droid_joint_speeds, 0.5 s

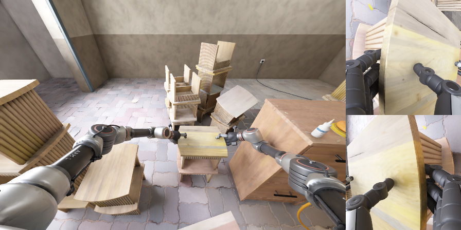R joints 59 30 -95 30 -28 48 -125, 748 -270 515, 34 63 -70, 7 -76 -65, 32, tips 0 -25 142, 23 33 147, 0 25 146, -23 20 145. L joints 67 17 -110 52 -62 13 -63, 720 14 515, 46 -53 -71, 8 -77 63, 35, tips 0 27 143, 23 -34 147, 0 -26 146, -23 -22 145. Torso joints 474. Base. Camera 139 10 1215, 77 10 -63, 13 -99 0

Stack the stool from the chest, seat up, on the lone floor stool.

[-0.06, -0.11, 0.02, -0.21, 0.06, 0.07, -0.11, 0.86, 0.000, 0.000, 0.000, 0.000, 0.000, 0.000, 0.000, 0.000, 0.000, 0.000, 0.000, 0.000, -0.11, -0.03, 0.10, -0.12, 0.04, 0.02, -0.16, 0.84, 0.000, 0.000, 0.000, 0.000, 0.000, 0.000, 0.000, 0.000, 0.000, 0.000, 0.000, 0.000, 0.000, 0.000, 0.000, 0.000]
